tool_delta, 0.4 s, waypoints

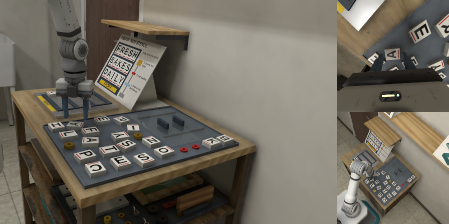R -280 382 929, 1 100 0, 100 -1 5, 53. Base. Camera 434, 3 35 94, 100 -9 0

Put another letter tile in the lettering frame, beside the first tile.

R498498525 B500500500
